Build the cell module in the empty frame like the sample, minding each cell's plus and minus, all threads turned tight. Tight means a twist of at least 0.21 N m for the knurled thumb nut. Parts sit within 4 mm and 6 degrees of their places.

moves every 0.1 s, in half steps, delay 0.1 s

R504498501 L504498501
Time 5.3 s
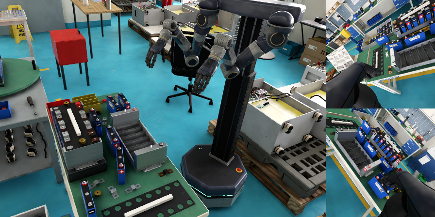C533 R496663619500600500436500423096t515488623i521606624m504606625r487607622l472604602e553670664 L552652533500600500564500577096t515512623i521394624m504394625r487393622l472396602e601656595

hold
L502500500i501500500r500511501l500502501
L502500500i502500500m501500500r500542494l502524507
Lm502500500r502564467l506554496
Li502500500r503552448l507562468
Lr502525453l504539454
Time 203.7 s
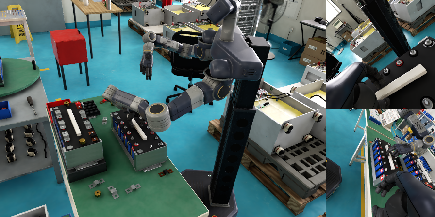C533 R484683612500600500495500400028t515525624i524569625m506568625r490540566l479539560e545660670 L473707521503600500413503451030t515475625i524431626m507431625r490459561l479461555e500650458

R496502503500508500500 L503488495500496500500r500501504l500500502
R487510507500522500500 L504470489500488500500r500499503e509484482
R474520513500538500500 L508454478500472500500r500500502l500500502e523480461
R461528520500554500500 L511448463500454502500r500500502e545484438
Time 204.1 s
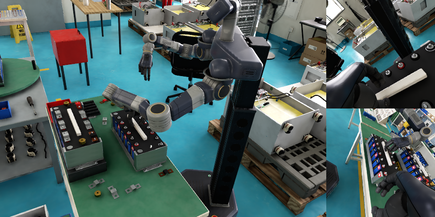C533 R481685613500600500484500401028t515525624i524569625m506569625r490540566l479539560e546661670 L473703519503600500417503444030t515475625i524431626m507431625r490460564l479461557e501648456

R456532523500566500500 L514448448500440502500l500500502e566486424
R452534524502570502500 L515446442500430502500e582486421
R450536524502572502500 L515448440500426502500e590484427
R450536524500572502500 L515450442498428500500e592482437
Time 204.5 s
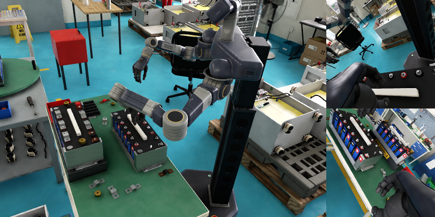C533 R469693619501600500433500426028t515525624i524569625m506569625r490540566l479539560e552666669 L476690506500600501459501409030t515475625i524431626m507431625r490460566l478461559e521644436

R448536527500572502500 L513458451498438500500e581484454
R448536527500572502500 L509470466500454500500e561486470
R448538527500572502500 L506480480500472500500
R448538527502572500500 L504492491
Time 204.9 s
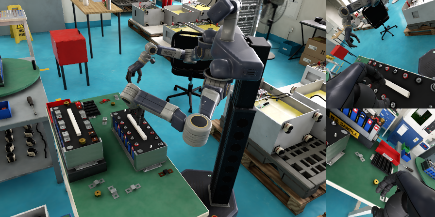C533 R459701624500600500406500466028t515525624i524569625m506569625r490540566l479539560e551669668 L478683498500600501493501400030t515475625i524431626m507431625r490460566l478461559e534641429

R446536527502572500500 L502498498
R446536527502572502500
R448538527502572502500e444516466
R450536526500574502500e435510462
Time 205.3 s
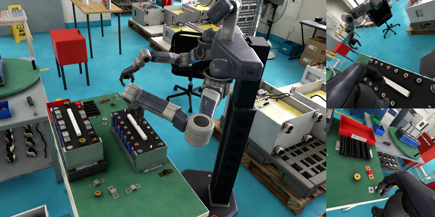C533 R447709630501600500402501520028t515525624i524569625m506569625r490540566l479539560e543673662 L478682498500600500495500400030t515475625i524431626m507431625r490460566l478461559e536640428

R450536526500574502500e430506457
R450538526502572500500e425498450
R450540526502570500500e422492444
R450544524502568500500e422488438
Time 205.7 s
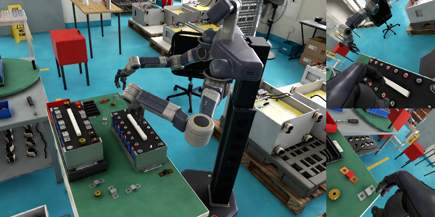C533 R434719637500600500432501573029t515525624i524569625m506569625r490540566l479539560e524674650 L478682498500600500495500400030t515475625i524431626m507431625r490460566l478461559e536640428

R459544520502558502500e433488440
R476540513502538502500
R489528506500520500500
R498512502
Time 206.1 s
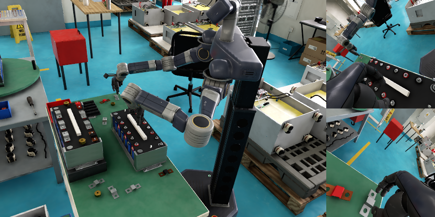C533 R427728640501600500458500591029t515525624i524569625m506569625r490540566l479539560e514673640 L478682498500600500495500400030t515475625i524431626m507431625r490460566l478461559e536640428

R502500502
hold
hold
hold
hold
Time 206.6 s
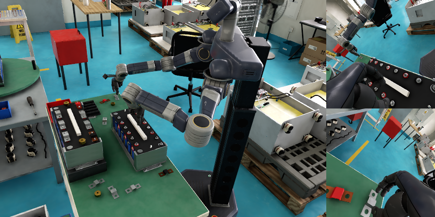C533 R427728640500600500458500591029t515525624i524569625m506569625r490540566l479539560e514673640 L478682498500600500495500400030t515475625i524431626m507431625r490460566l478461559e536640428

R500498502 L502500502
hold
hold
hold
R502518502
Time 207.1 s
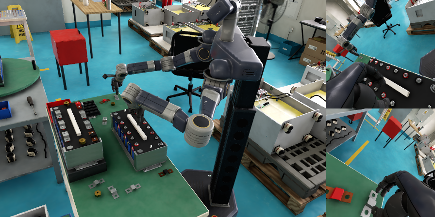C533 R427728640500600500458500591029t515525624i524569625m506569625r490540566l479539560e514672640 L478683498500600500495500400030t515475625i524431626m507431625r490460566l478461559e536640429

R502538502500502502500
R502540502
R502532502
R502516502
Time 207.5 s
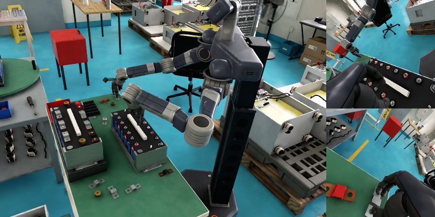C533 R427736641500600500459500591029t515525624i524569625m506569625r490540566l479539560e514675637 L478683498500600500495500400030t515475625i524431626m507431625r490460566l478461559e536640429

hold
hold
hold
Rt500504500i500496500m500496500
Rt500505500m500495500
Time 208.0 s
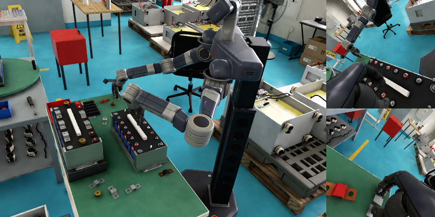C533 R427737641500600500459500591028t515525624i524569625m506568625r490540566l479539560e514675637 L478683498500600500495500400030t515475625i524431626m507431625r490460566l478461559e536640429

Rt500505500i500495500m500495500
Rt500505500i500495500m500495500
Rt500504500i500495500m500495500
Rt500504500i500495500m500495500
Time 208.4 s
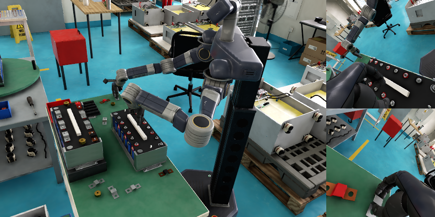C533 R427737641500600500459500591017t515530625i524563625m506562625r490540566l479539560e514675637 L478683498500600500495500400030t515475625i524431626m507431625r490460566l478461559e536640429

Rt500502500i500499500m500499500
Rt500507498i499498499m500498499r500500499l500500499
Rt501512496i499497498m500497497r500500497l500500497
Rt501513496i499495498m499495497l501500497
R502498502i499494498m499494497r500500497
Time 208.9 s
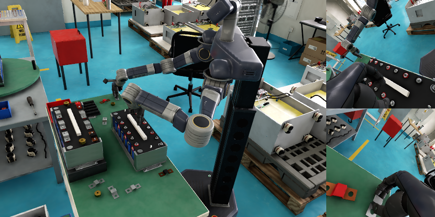C533 R427737641500600500459500591014t515532624i524562625m507562625r490540564l479539558e514675637 L478683498500600500495500400030t515475625i524431626m507431625r490460566l478461559e536641429

R502480502r500500497l501501498
R502458502m500493498l501500498
R502446500r500500497l500500498
R502450500m500494498r500500497l500500498e494480511
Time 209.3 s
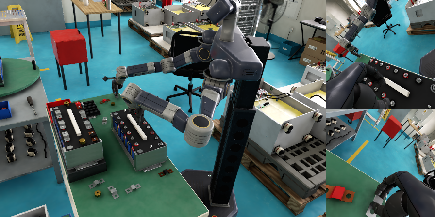C533 R427730641500600500459500591014t515532624i524562625m506561625r490540561l479540555e514674639 L478683498500600500495500400030t515475625i524431626m507431625r490460566l478461559e536640428

R502468500
Rr500501497l500501498
hold
hold
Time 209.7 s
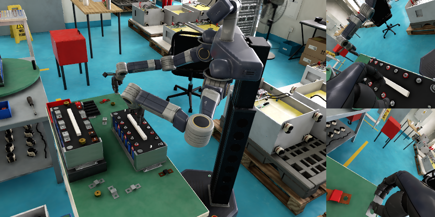C533 R427726641500600500459500591014t515532624i524562625m506561625r490541558l479541553e514672640 L478683498500600500495500400030t515475625i524431626m507431625r490460566l478461559e536640428

R505474495500494500500t500511497r500501499l500501498
R509448486500486500500
R525442460500462500500
R537450431500438500500r499501499e541508541
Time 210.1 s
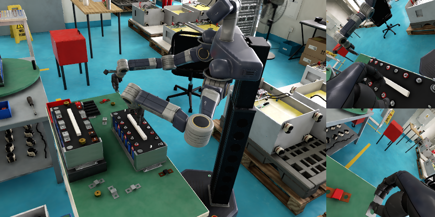C533 R429717636500600500446500584014t515532624i524561625m506561625r490542557l478542551e517672645 L478683498500600500495500400030t515475625i524431626m507431625r490460566l478461559e536640428

R543464420500428500500e545510540
R545474418500424498500e541510533
R545480416500422498500e538508527
R545482416498422500500e533504522
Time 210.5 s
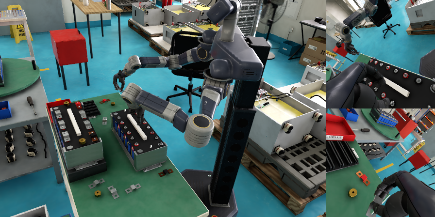C533 R438711618500600501409500541014t515532624i524561625m506561625r490542556l478542551e526674652 L478682498500600500495500400030t515475625i524431626m507431625r490460566l478461559e536640429

R545482416498424500500e524498520
R545482416500424498500e514492518
R545480416500422498500e505486513
R543480416498422500500e498484511
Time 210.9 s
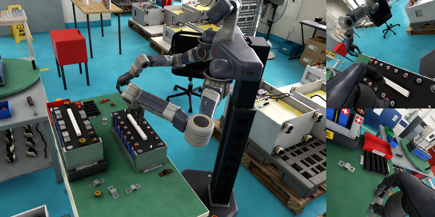C533 R447707601500600501400500491014t515532624i524561625m506561625r490542556l478542551e530673656 L478683498500600500495500400030t515475625i524431626m507431625r490460566l478461559e536641429

R543482418498424500500e489482506
R543482418498424498500e477480498
R543480416498424498500e469480490
R543480416498424500500e459480480
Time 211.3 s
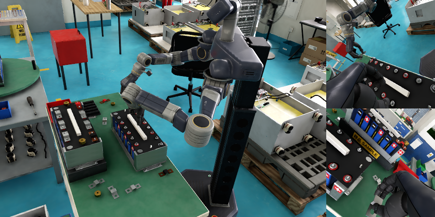C533 R458703581500600500427500431014t515532624i524561625m506561625r490542556l478542551e526668656 L478682498500600500495500400030t515475625i524431626m507431625r490460566l478461559e536640429

R545480416500424500500
R545480416500424500500
R543480416498424498500
R543480418498424498500
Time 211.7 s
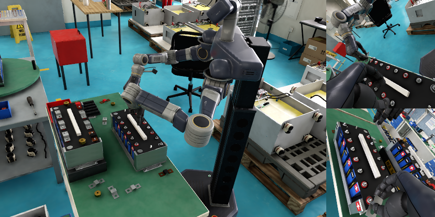C533 R467698562500600500478500402014t515532624i524561625m506561625r490542556l478542551e515664648 L478683498500600500495500400030t515475625i524431626m507431625r490460566l478461559e536640429

R545482418500422500500e440478432
R545488418500424500500e442478424
R540500425498432500500e452486420
R535516438498442500500e465494425
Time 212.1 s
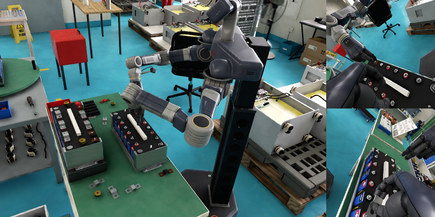C533 R476696543501600500534500406014t515532624i524561625m506561625r490542556l478542551e502660632 L478683498500600500495500400030t515475625i524431626m507431625r490460566l478461559e536640429

R523532463500462500500
R511540486500484500500
R504526499
hold
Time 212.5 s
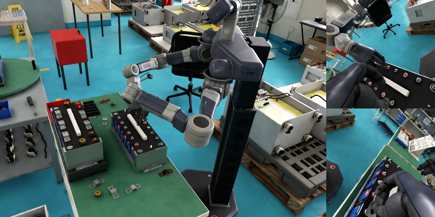C533 R479703538501600500551500414014t515532624i524561625m506561625r490542556l478542551e501662624 L478683498500600500495500400030t515475625i524431626m507431625r490460566l478461559e536640429

hold
hold
R502502498502500500500
R501508496504500497500
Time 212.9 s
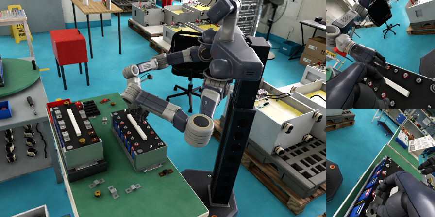C533 R479703538501600500550500414014t515532624i524561625m506561625r490542556l478542551e501662625 L478683498500600500495500400030t515475625i524431626m507431625r490460566l478461559e536640429

R502516500
R502522502
R502516502
hold
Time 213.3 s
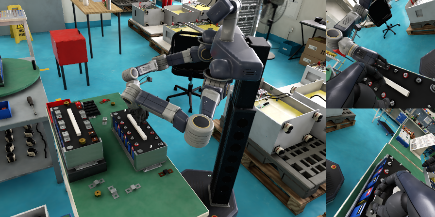C533 R479707537502600502550500413014t515532624i524561625m506561625r490542556l478542551e501664623 L478683498500600501495500400030t515475625i524431626m507431625r490460566l478461559e536640429

hold
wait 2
R503500504
hold
hold
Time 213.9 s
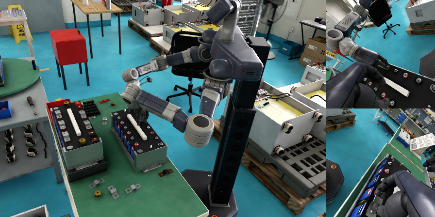C533 R479707537502600502550500414014t515532624i524561625m506561625r490542556l478542551e501664623 L478683498500600500495500400030t515475625i524431626m507431625r490460566l478461559e536640429

Rt501509497i500496499m500495498
Rt500503500i500499500m500498500
Rt500499500i500501500m500501500
Rt500498500i500502500m500502500
Rt500497500i500504500m500504500
Rt500495500i500504500m500504500
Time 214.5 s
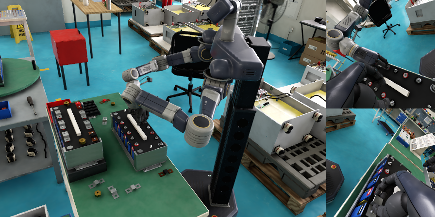C533 R479707537502600502550500414017t515531624i524564625m506563625r490542556l478542551e501664623 L478683498500600501495501400030t515475625i524431626m507431625r490460566l478461559e536640429

Rt500493500i500505500m500507500r500500503l500499504
Rt500492500m500507500r500499504l500499503
R503500504t500492500r500498507l501498506
Rt500493500r500500504l500499503
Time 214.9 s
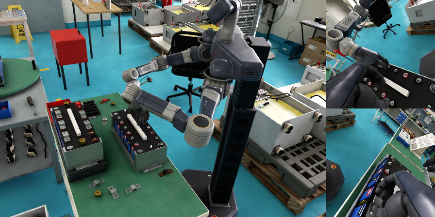C533 R479707537502600502550500414026t515528624i524568625m506569625r490542559l478541554e501664623 L478683498500600501495501400030t515475625i524431626m507431625r490460566l478461559e536640429

R503498504t501493501r500500504l500500503 L500500500500498500500
R503482504t501492501r500500502l500500502 L495512485500494500500
R501462504r500500502 L487526464500488500500
R500438502t500497501m500499500r500500502e486466501 L479538443500482500500e523516493
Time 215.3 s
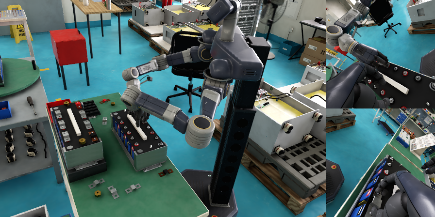C533 R480705538502600502550501414033t515522624i524569625m506571625r490541564l478540558e501663623 L477685495500600501498501400030t515475625i524431626m507431625r490460566l478461559e537641428

R502418500t500503500m500498500l501500501e482456500 L474548430500478500500e527518495
R504408501t500505500r500499501e483454495 L471552424498474500500e524524495
R504406501r500499501e484454493 L470552422498474500500e518524498
R502408502e484452491 L470552422500476502500e515524501
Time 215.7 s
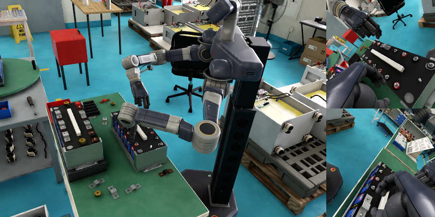C533 R479687538502600502550501413030t516523624i524569625m506569625r490541566l479540559e498655623 L470696479501600501516500401030t515475625i524431626m507431625r490460566l478461559e543646427

R502412502l500499501e486452489 L469552425498476502500e509522502
R502428502e490462490 L471552424498474500500e501520504
R503448504e492470491 L471552424500474500500
R503474504 L470552422498476500500
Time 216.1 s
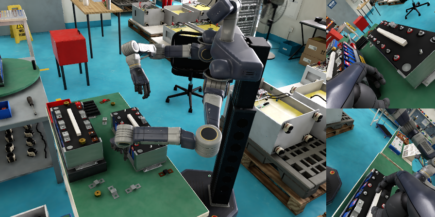C533 R480668538502600502550501414029t516525624i524569625m506569625r490540566l478539560e495644622 L462709459500600501537501407030t515475625i524431626m507431625r490460566l478461559e545652428

R502492502 L469552425498476500500
L470554429498476500500
L475556436498478502500e474520513
L482552452498484502500
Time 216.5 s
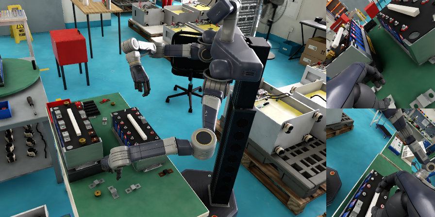C533 R479667537502600502550500414029t516525624i524569625m506569625r490540566l478539560e494643622 L456722442500600501553500415030t515475625i524431626m507431625r490460566l478461559e541658431

L491542475498490500500
L498522492
hold
hold
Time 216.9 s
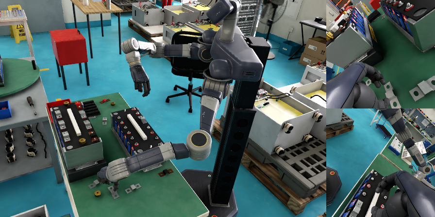C533 R480668537502600502550500414029t516525624i524569625m506569625r490540566l478539560e494643622 L454728439500600500557500418030t515475625i524431626m507431625r490460566l478461559e539660432

L502498502
hold
L502508502
L502526502
L501538504
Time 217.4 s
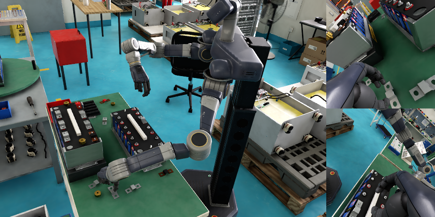C533 R480667537502600502550500414029t516525624i524569625m506569625r490540566l478539560e494643622 L454730439500600500557500418030t515475625i524431626m507431625r490460566l478461559e538662433

L501536504
L502524502
hold
hold
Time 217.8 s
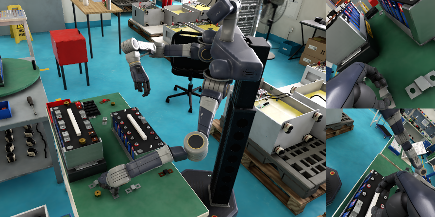C533 R479668537502600502550500414029t516525624i524569625m506569625r490540566l478539560e494643622 L454737439500600500557500418030t515475625i524431625m507431625r490460566l478461559e537665435

Lt500495500i500504500m500504500
Lt500494500i500505500
Li500505500m500505500
Lt500495500i500505500m500505500
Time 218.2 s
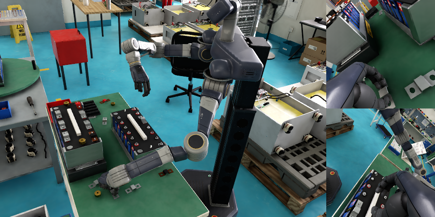C533 R480668537502600502550500414029t516525624i524569625m506569625r490540566l478539560e494643622 L454737439500600500557500418021t515471625i524435626m507435625r490460566l478461559e537665435

Lt500500499i500506500m500505500
Li499506500m500505500
Lt500498500i499501500m499500500
Lt501492499i499501499m499500499r500500499
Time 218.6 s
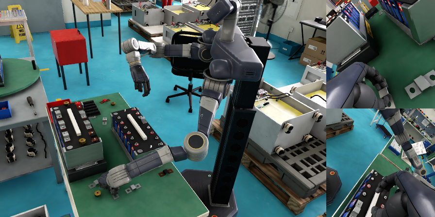C533 R480667537502600502550500414029t516525624i524569625m506569625r490540566l478539560e494643622 L454737439500600500557500418017t515472624i524440626m507439625r490460566l478461559e537665435

Lt501486497i500502498m500502498r500500497l501499498
Lt501486496i499505498m500504498
L501496504t501489497m500505498r500500497l501499497
L501478504m500506498r500500497
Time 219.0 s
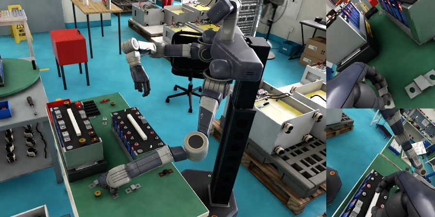C533 R480668537502600502550500414029t516525624i524569625m506569625r490540566l478539560e494643622 L454737439500600500557500418015t515467624i524438625m506438625r490460563l479460557e537665435

L502458502i499507498r500500497l500500498e504478489
L502448502r500500497l500500498e506472487
L502450502e504476489
L502466502i499505498m499505498r500500497l500499498
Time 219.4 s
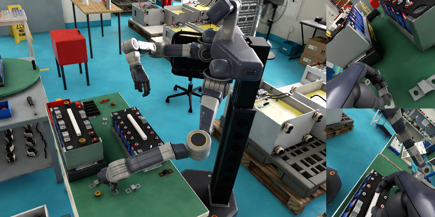C533 R480667537502600502550500414029t516525624i524569625m506569625r490540566l478539560e495643622 L454728439500600500557500418015t515468624i524439625m507439625r490460560l479460555e539661433

hold
hold
Lr500499498l500499498
hold
hold
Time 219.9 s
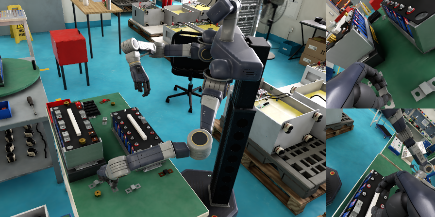C533 R480668537502600502550500414029t516525624i524569625m506569625r490540566l478539560e494643622 L454726439500600500557500418015t515468624i523439625m506438625r491459557l478458552e539659432

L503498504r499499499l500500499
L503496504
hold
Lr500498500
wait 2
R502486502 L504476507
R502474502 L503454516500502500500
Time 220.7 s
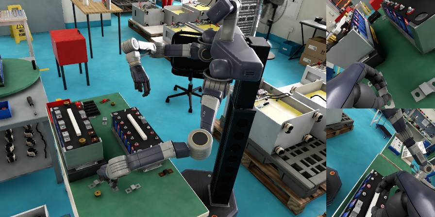C533 R480667537502600502550500414029t516525624i524569625m506569625r490540566l478539560e494642621 L454725439500600500557500418015t515468624i523439625m506438625r490457556l478458551e540658431

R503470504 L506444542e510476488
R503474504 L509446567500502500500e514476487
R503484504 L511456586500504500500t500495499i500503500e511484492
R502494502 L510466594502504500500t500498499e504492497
